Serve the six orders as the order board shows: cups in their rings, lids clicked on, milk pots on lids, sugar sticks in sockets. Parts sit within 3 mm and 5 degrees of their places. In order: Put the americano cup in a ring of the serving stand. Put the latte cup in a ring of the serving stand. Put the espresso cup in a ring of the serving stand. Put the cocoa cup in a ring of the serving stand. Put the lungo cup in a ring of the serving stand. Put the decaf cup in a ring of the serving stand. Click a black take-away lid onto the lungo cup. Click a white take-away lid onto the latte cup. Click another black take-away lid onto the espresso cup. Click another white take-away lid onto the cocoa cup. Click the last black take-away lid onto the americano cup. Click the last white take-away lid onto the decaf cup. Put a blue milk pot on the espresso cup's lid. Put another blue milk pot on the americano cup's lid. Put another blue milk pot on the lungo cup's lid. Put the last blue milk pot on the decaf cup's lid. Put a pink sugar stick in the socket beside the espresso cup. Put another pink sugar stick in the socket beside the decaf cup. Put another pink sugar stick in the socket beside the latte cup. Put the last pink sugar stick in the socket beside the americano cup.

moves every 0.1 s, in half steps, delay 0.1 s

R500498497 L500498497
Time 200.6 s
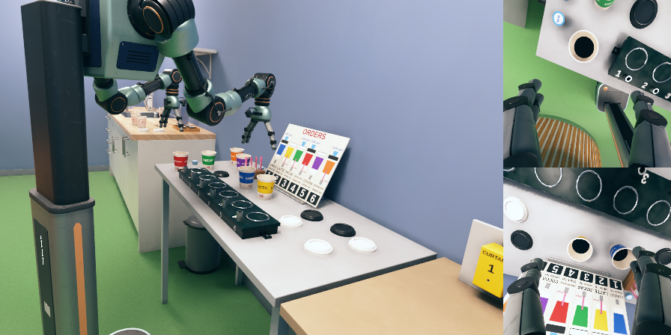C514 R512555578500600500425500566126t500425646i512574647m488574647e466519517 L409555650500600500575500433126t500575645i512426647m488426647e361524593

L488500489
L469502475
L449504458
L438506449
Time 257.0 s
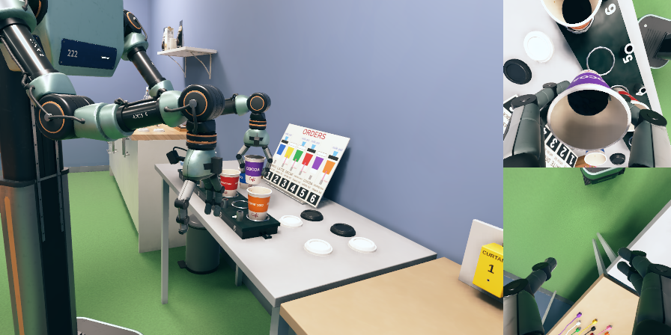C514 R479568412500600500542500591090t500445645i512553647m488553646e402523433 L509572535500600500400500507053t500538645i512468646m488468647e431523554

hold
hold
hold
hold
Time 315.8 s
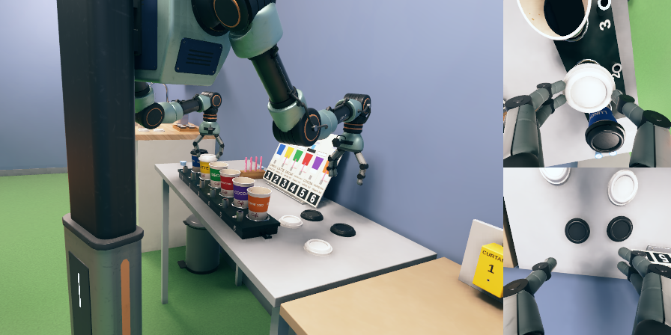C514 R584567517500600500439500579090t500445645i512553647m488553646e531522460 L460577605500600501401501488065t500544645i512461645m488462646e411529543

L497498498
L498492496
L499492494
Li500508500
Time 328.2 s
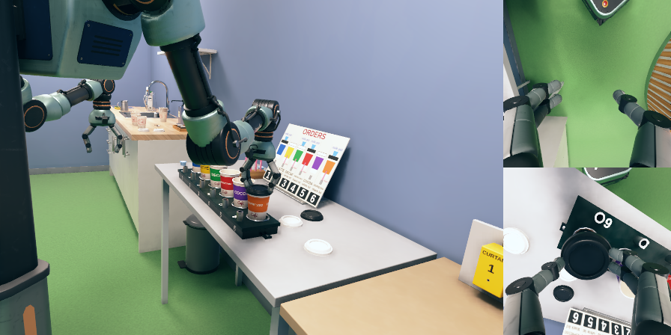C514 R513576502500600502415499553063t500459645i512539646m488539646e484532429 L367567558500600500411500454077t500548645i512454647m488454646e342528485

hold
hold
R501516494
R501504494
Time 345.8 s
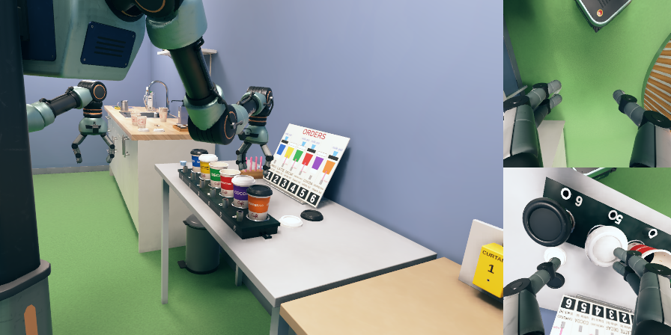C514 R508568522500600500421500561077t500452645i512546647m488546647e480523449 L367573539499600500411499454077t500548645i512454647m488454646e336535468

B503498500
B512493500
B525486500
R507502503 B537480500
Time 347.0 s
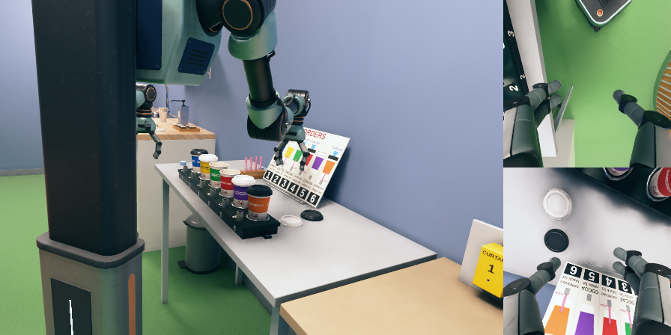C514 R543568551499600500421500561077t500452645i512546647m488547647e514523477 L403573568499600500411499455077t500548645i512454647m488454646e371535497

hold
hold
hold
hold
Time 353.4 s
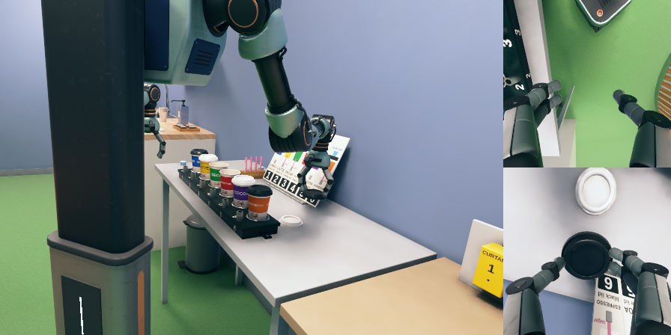C514 R564584535500600501421500561064t500459645i512540647m488540647e529528463 L404573570499600500411499455077t500548645i512454647m488454646e374535499

R473428477
R472454475
R476476478
R484490487
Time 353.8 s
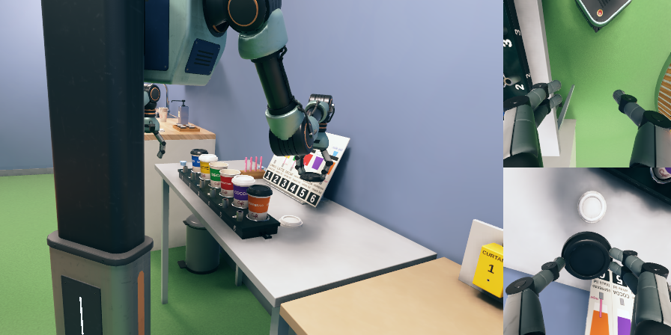C514 R559569531500600501421500561064t500459645i512540647m488540647e528530459 L404573570499600500411499455077t500548645i512454647m488454646e374535499

hold
hold
R499500498
hold
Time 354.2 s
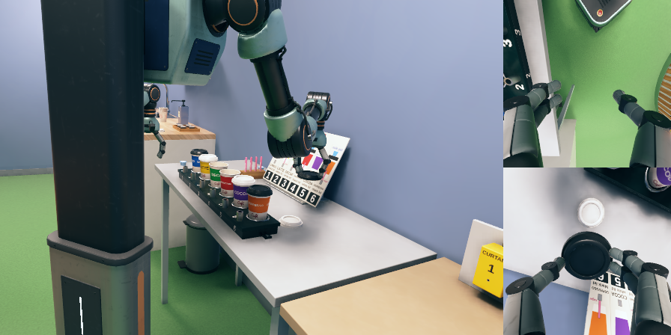C514 R557568529500600500421500561064t500459645i512540647m488540647e528530458 L404573570499600500411499455077t500548645i512454647m488454646e374535499

B499508504
B498521511
R494496499499500498500 B496536518
B495548525
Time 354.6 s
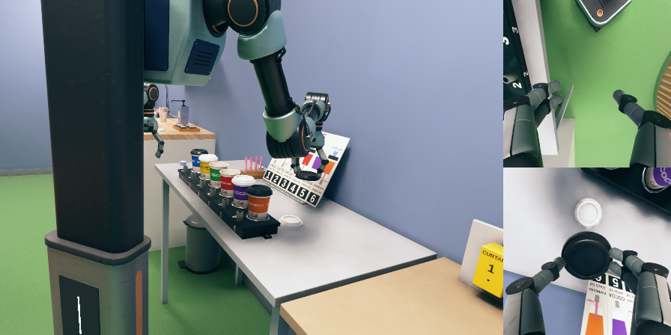C514 R554569531499600500420499560064t500459645i512540647m488540647e524530460 L401572570499600500411499454077t500548645i512454647m488454646e370535499

B493558530
B492562532
B492563533
B492558531
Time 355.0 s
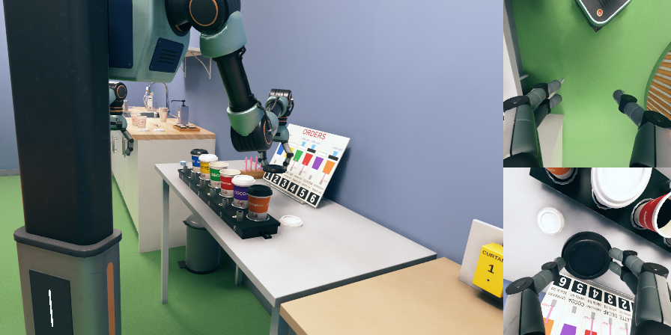C514 R522568546500600500416500554064t500459645i512540647m488540647e500530472 L367573572499600500415499447077t500548645i512454647m488454646e343535499

B493550527
B495540521
B497527514
hold
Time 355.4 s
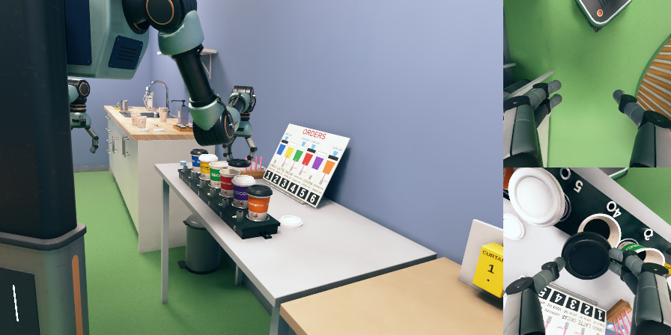C514 R492568557501600500412501547064t500459645i512540647m488540647e476530482 L335573571500600500420500440077t500548645i512454647m488454646e318535496

hold
hold
hold
hold
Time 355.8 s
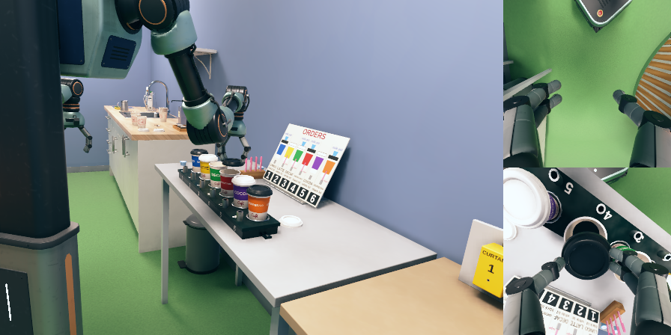C514 R489569558500600500411500546064t500459645i512540647m488540647e473530483 L332573571499600500420500439077t500548645i512454647m488454646e315535496

hold
hold
hold
hold
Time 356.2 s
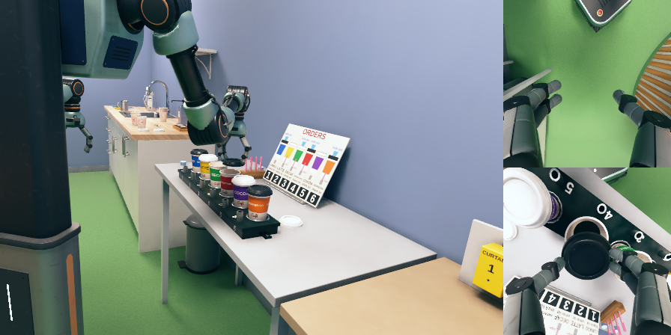C514 R489568558500600500411500546064t500459645i512540647m488540647e473530483 L332573571499600500420500439077t500548645i512454647m488454646e315535496

hold
R491504480
R481508465
R482518467
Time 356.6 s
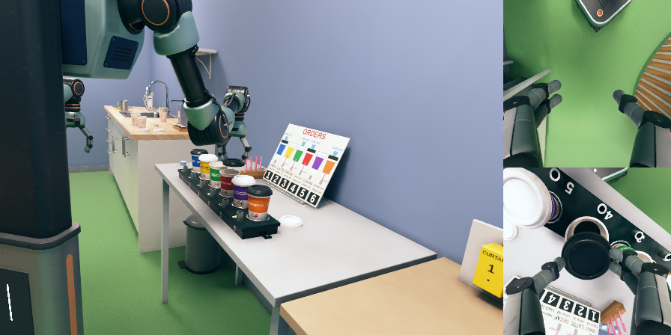C514 R489569557500600500411500546064t500459645i512540647m488540647e473531482 L332573571499600500420499439077t500548645i512454647m488454646e315535496

R490522482501500502500
R498518494
hold
hold
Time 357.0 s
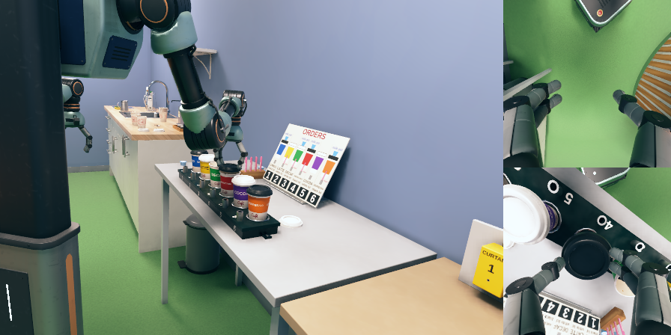C514 R486573553500600500411500546064t500459645i512540647m488540647e472533477 L332573570499600500420500439077t500548645i512454647m488454646e315535496

hold
hold
hold
R498498496
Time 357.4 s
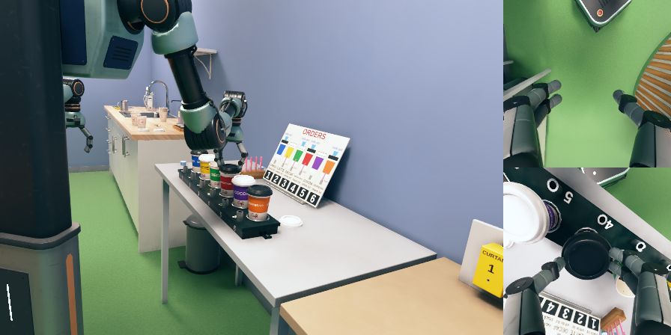C514 R486573553499600500411499546064t500459645i512540647m488540647e472533477 L332573571499600500420500439077t500548645i512454647m488454646e315535496

R498498496
hold
hold
R499504498
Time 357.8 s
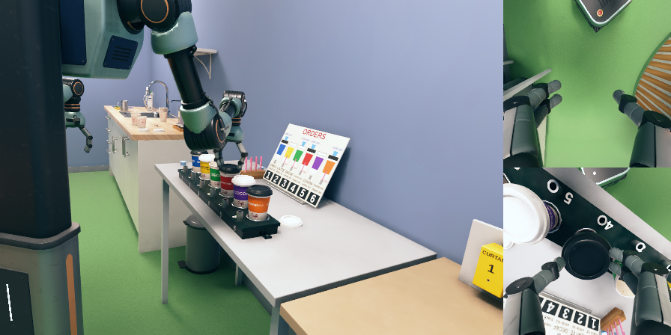C514 R486573553499600500411500546064t500459645i512540647m488540647e472533477 L332573571499600500420499439077t500548645i512454647m488454646e315535496

R499510498499500498500
R501516497
R499520498
R501524497
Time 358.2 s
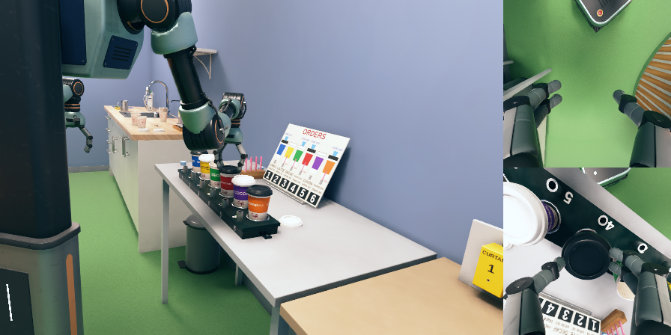C514 R486575553500600500411500546064t500459645i512540647m488540647e471533477 L332573571499600500420500439077t500548645i512454647m488454646e315535496

R501532497
R501534497
Rt500506500i500497501m500497501
hold
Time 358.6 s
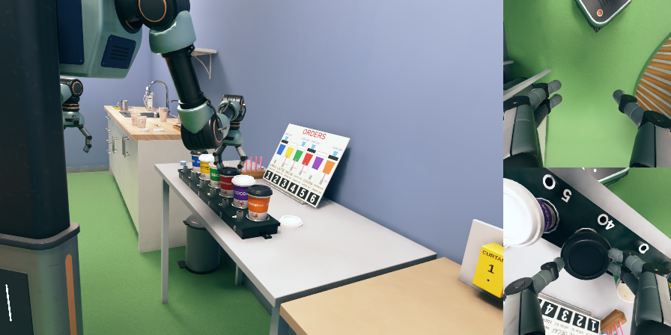C514 R486576553500600501411500546063t500458645i512539645m488539646e471533477 L332573570500600500420500439077t500548645i512454647m488454646e315535496

hold
R502516495
R500504496
R500498496
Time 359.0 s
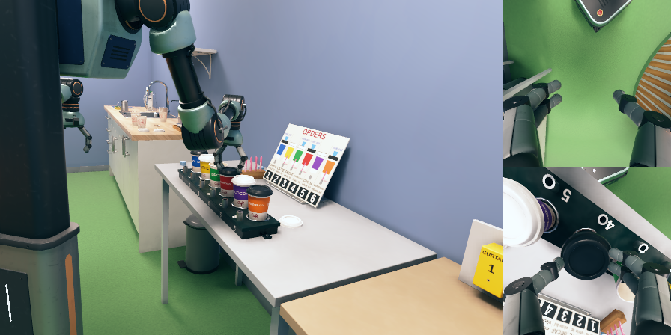C514 R486576553500600501411499546064t500458645i512539646m488539646e471533477 L332573570500600500420500439077t500548645i512454647m488454646e315535496

R500492496
R500492496
Ri500495499m500494499
R498498496t500507499i500493499m500493499
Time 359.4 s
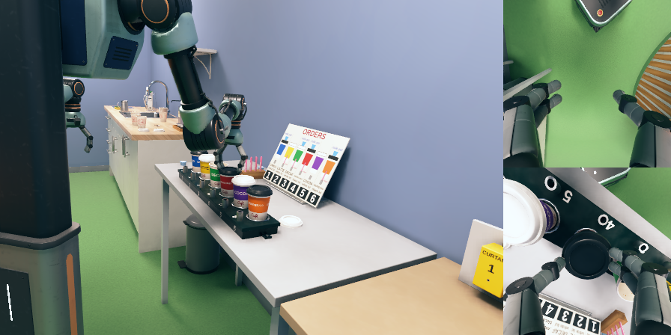C514 R486576553500600500411500546063t500459645i512540647m488540647e471533477 L332573571499600500420499439077t500548645i512454647m488454646e315535496

R499502498t500508499i500492499m500492499
hold
Rt500507500i500495500m500494500
Rt500502500i500498500m500498500
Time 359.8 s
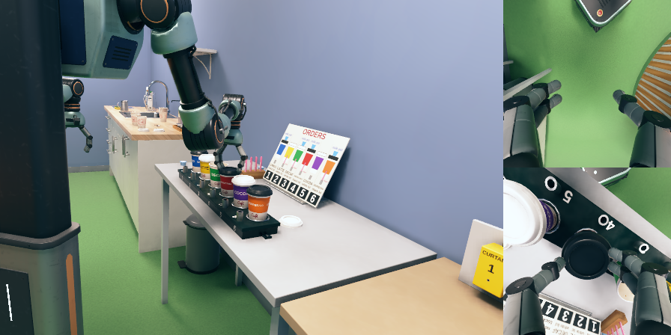C514 R486576553500600500411500546063t500459645i512539646m488539647e471533477 L332573571499600500420499439077t500548645i512454647m488454646e315535496

Rt500499500i500501500m500501500
Rt500498500i500503500m500503500
Rt500497500i500504500m500504500
Rt500496500i500505500m500505500
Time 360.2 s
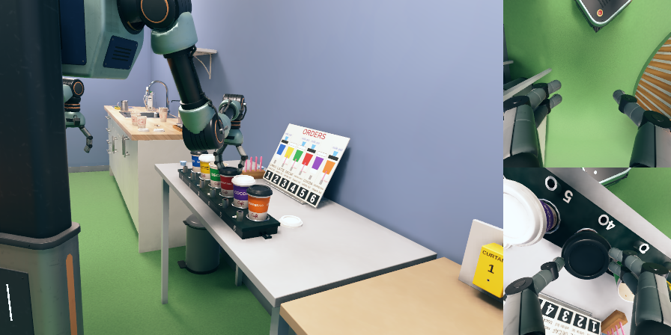C514 R486576553500600500411500546066t500457645i512540646m488540647e471533477 L332573571499600500420499439077t500548645i512454647m488454646e315535496

Rt500496500i500505500m500505500
hold
Rt500499500
hold
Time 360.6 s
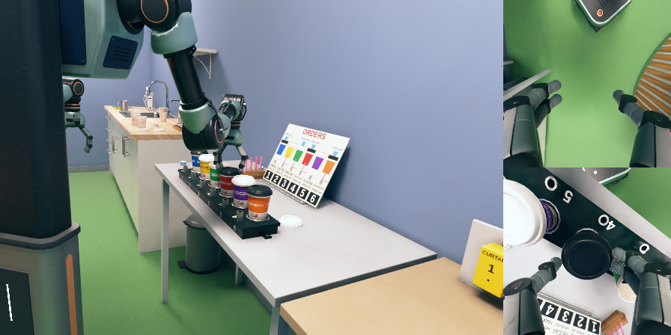C514 R486576553500600500411500546075t500453646i512545646m488545647e471533477 L332573571499600500420500439077t500548645i512454647m488454646e315535496

hold
hold
hold
hold
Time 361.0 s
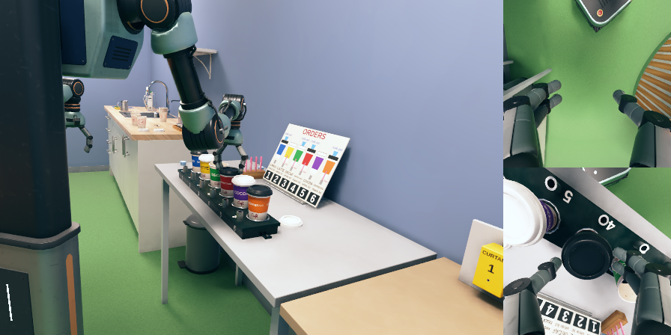C514 R486576553500600500411500546075t500453646i512546646m488546647e471533477 L332573571499600500420500439077t500548645i512454647m488454646e315535496

R499500498
hold
hold
hold
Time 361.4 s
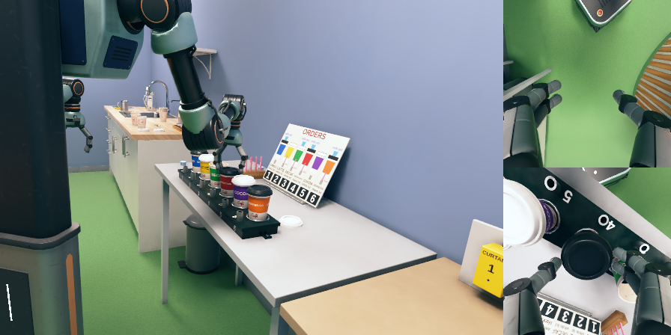C514 R486576553500600500411500546075t500453646i512546646m488546647e471533477 L332573571499600500420499439077t500548645i512454647m488454646e315535496

R503476497t500499500i500501500m500501500
R511454491
R537448476
R566456457i500501500
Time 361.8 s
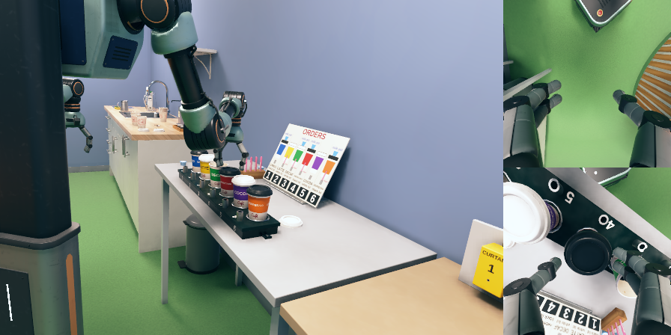C514 R487572553500600500411500546076t500453646i512546646m488546647e472533477 L332573571499600500420499439077t500548645i512454647m488454646e315535496

R589472443
R599482437
R601490436501500502500
R598496439
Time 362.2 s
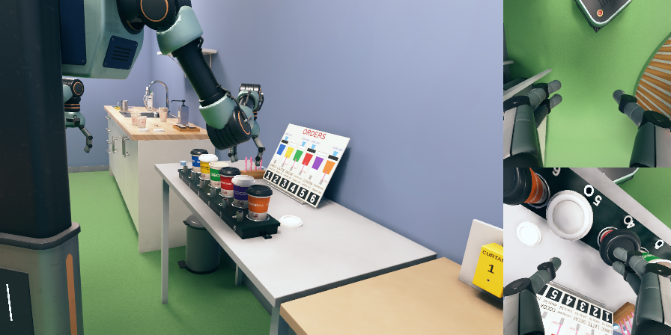C514 R504566543501600500411501546077t500452646i512547646m488546647e491527466 L332573571499600500420500439077t500548645i512454647m488454646e315535496

R595504438
R595510438
R592526440
R583544445
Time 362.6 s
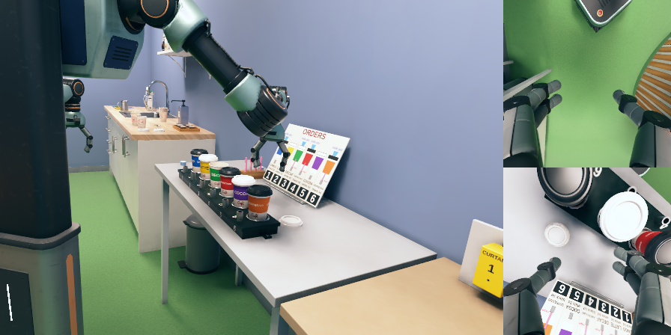C514 R524567530500600500411500546077t500452646i512547646m488546647e510512452 L332573571499600500420500439077t500548645i512454647m488454646e315535496

R573568452
R560584462
R542600471
R527602482501500497500
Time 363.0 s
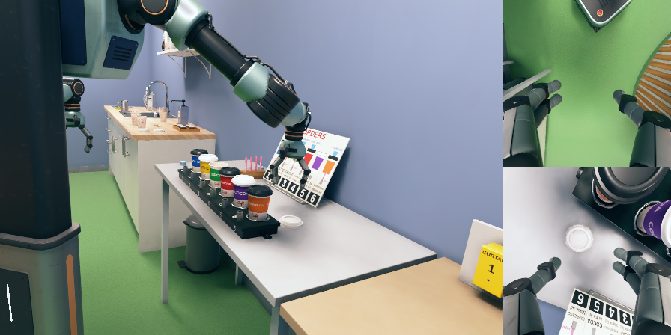C514 R540580520499600500411499546077t500452646i512547646m488546647e513508447 L332573570499600500420499439077t500548645i512454647m488454646e315535496

R511594489
R502576495
R497542497
hold
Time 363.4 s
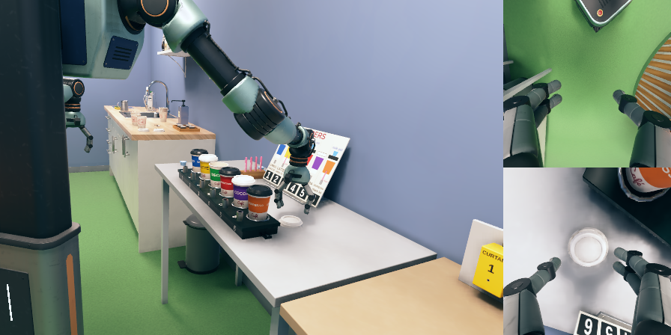C514 R544599518500600500411500546077t500452646i512547646m488546647e506517452 L332573571499600500420499439077t500548645i512454647m488454646e315535496

hold
hold
hold
hold
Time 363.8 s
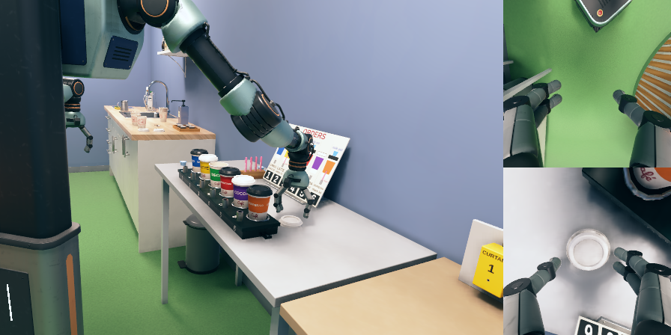C514 R544601518500600500411500546077t500452646i512547646m488546647e505518452 L332573571499600500420499439077t500548645i512454647m488454646e315535496

hold
R498496501
hold
hold
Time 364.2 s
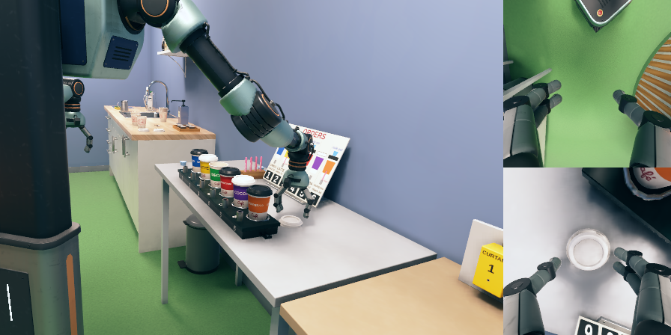C514 R544601518500600500411500546077t500452646i512547646m488546647e505518453 L332573571499600500420499439077t500548645i512454647m488454646e315535496

hold
R497514497
R495530498
R495532498
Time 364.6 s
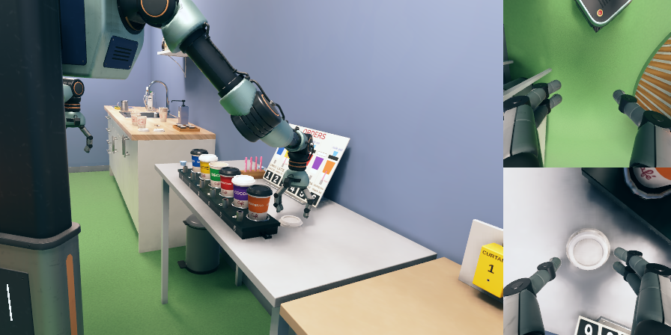C514 R544602518500600500411500546077t500452646i512547646m488546647e504518453 L332573571499600500420499439077t500548645i512454647m488454646e315535496

R497524499500500500500
R499512498
R499504498
hold
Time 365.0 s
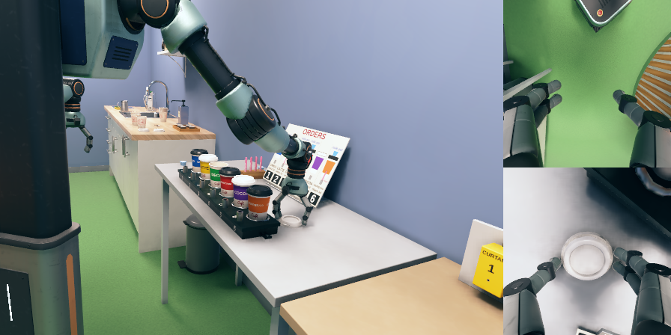C514 R543608518500600500411500546077t500452646i512547646m488546647e502520456 L332573571499600500420499439077t500548645i512454647m488454646e315535496

Rt500504500i500496500m500496500
Rt500512500i500488500m500488500
Ri500488500
Rt500502500i500499500m500499500
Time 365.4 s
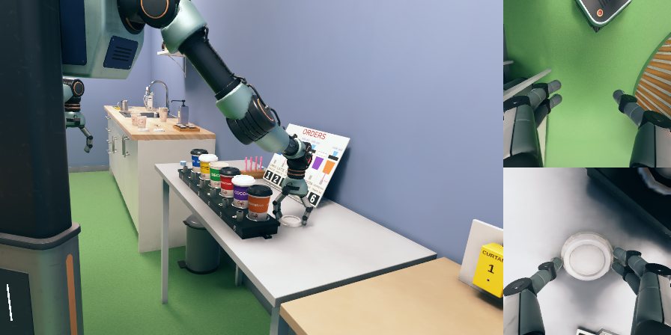C514 R543608518500600500411500546074t500454646i512545646m488545647e502520456 L332573571499600500420499439077t500548645i512454647m488454646e315535496

Rt500503500i500498500m500499500
Rt500507499i500496499m500496499
Rt500508499i500494499m500494499
Rt500509499i500492500m500493500
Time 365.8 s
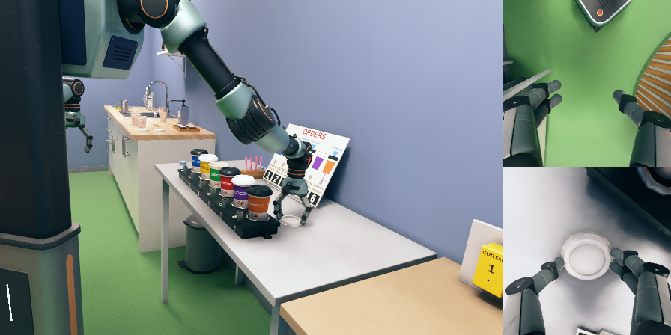C514 R543608518500600500411500546066t500458646i512541647m488541647e502520456 L332573571499600500420499439077t500548645i512454647m488454646e315535496

Rt500509499i500492500
Rm500492500
hold
Rm500493499
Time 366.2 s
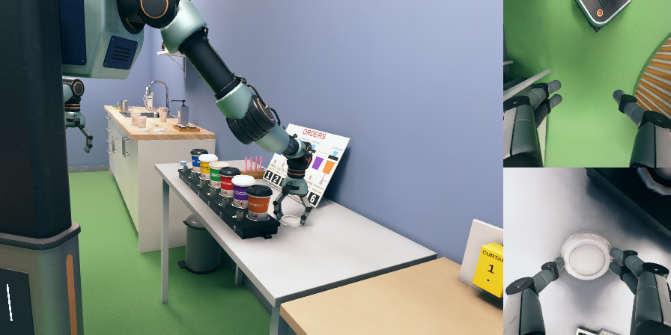C514 R543608518500600500411500546065t500458646i512541647m488540647e502520456 L332573571499600500420499439077t500548645i512454647m488454646e315535496

R499498498
hold
hold
R499496498
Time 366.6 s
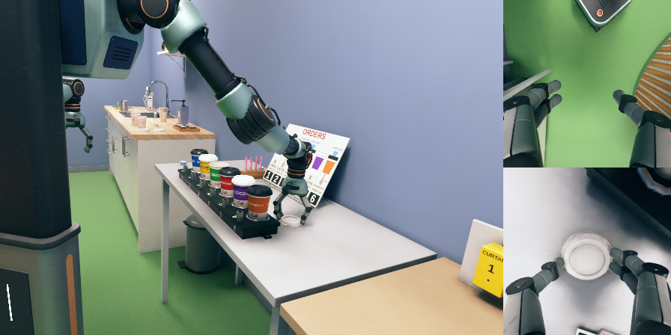C514 R543608518500600500411500546065t500458646i512541647m488540647e502520456 L332573571499600500420499439077t500548645i512454647m488454646e315535496

R499486498
R499472498
R497450499
R494430500
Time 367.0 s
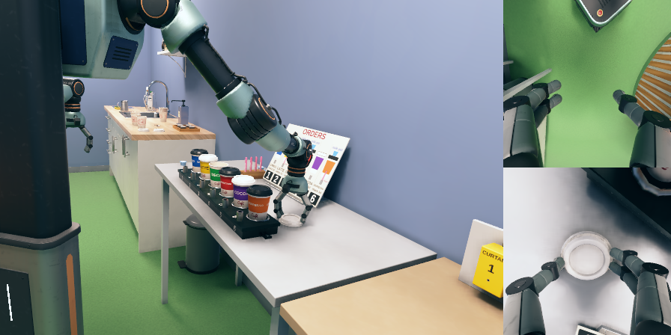C514 R543605518500600500411500546065t500458646i512541647m488540647e503519455 L332573571499600500420499439077t500548645i512454647m488454646e315535496

R490410506
R484400513
R476398521
R467402529
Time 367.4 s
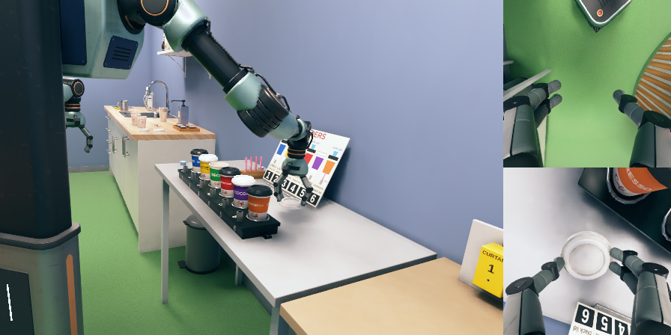C514 R542589520500600500411500546065t500458646i512541647m488540647e509513448 L332573570499600500420499439077t500548645i512454647m488454646e315535496

R454414541
R444426552
R434444560
R428460567
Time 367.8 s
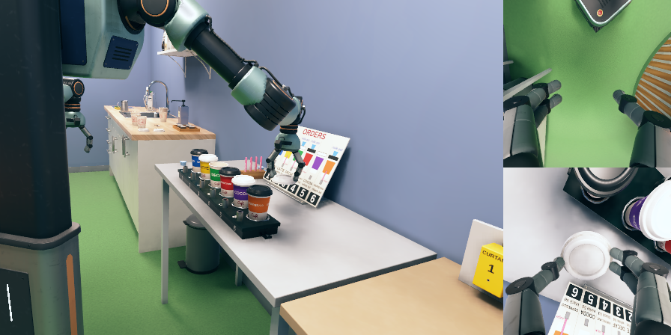C514 R533571528500600500411500546065t500458646i512541647m488540647e512510451 L332573571499600500420499439077t500548645i512454647m488454646e315535496

R424478571
R422490572
R418496573
R420498573
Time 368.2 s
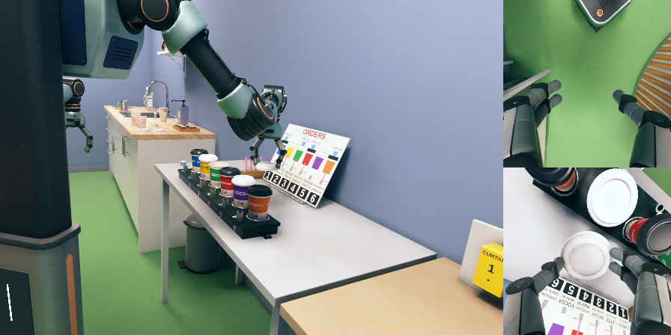C514 R518566543500600500411500546065t500458645i512541647m488540647e500521466 L332573571499600500420499439077t500548645i512454647m488454646e315535496

R421498575
R423498574
R421498575
R424498571
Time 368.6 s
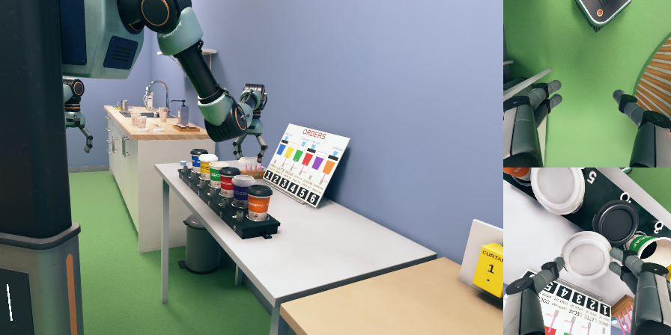C514 R502566559500600500411500546065t500458645i512541647m488540647e483526484 L332573571499600500420499439077t500548645i512454647m488454646e315535496

R424498571
R424500571
R429504564
R438506554
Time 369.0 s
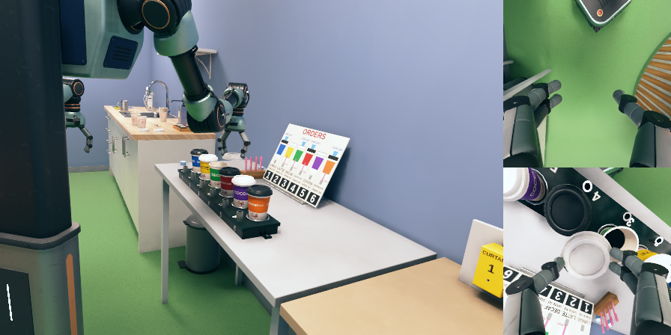C514 R486566574500600500411500546065t500458645i512541647m488540647e468524498 L332573571499600500420499439077t500548645i512454647m488454646e315535496

R457510538
R473510524
R488506512
hold
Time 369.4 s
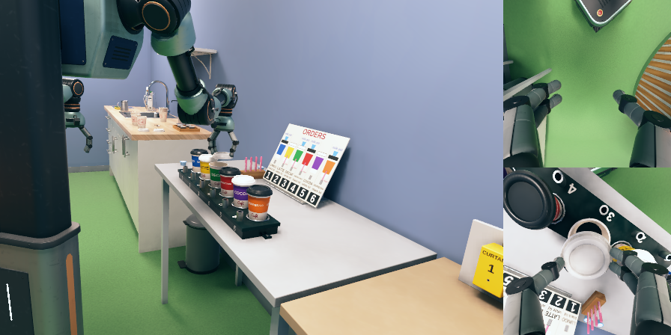C514 R476568583500600500411500546065t500458645i512541647m488540647e461519506 L332573571499600500420500439077t500548645i512454647m488454646e315535496

hold
hold
hold
hold
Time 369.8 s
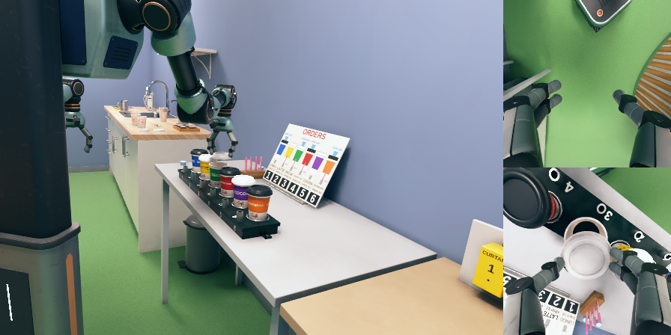C514 R476568584500600500411500546065t500458645i512541647m488540647e460519506 L332573571499600500420500439077t500548645i512454647m488454646e315535496

R502500495
hold
hold
hold
